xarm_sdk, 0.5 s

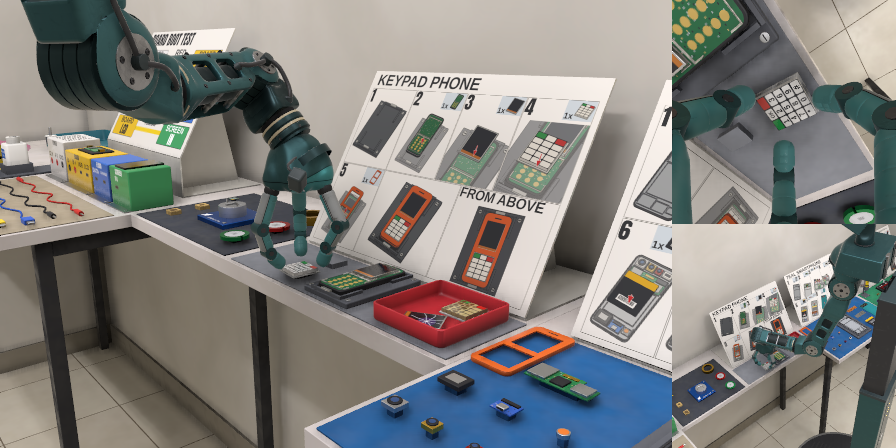R 445 -26 33, 0 0 -100, -9 100 0, 50, tips 0 -33 152, 28 16 152, -29 17 152. Base. Camera -263 -535 310, 81 52 -26, 53 -85 -2
arm.set_servo_cartesian([445.0, -25.8, 33.3, -180.0, 0.1, -174.8])
arm.set_gripper_position(285)
arm.move_thumb(0.0, -33.0, 152.1)
arm.move_index(28.4, 16.4, 152.4)
arm.move_middle(-28.9, 16.7, 152.2)
base.move(0.0, 0.0, 0.0)

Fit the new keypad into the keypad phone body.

arm.set_servo_cartesian([445.1, -25.9, 26.4, -180.0, 0.2, -174.8])
arm.set_gripper_position(246)
arm.move_thumb(0.0, -29.0, 152.1)
arm.move_index(24.4, 14.4, 152.4)
arm.move_middle(-24.9, 14.7, 152.2)
base.move(0.1, 0.0, 0.0)
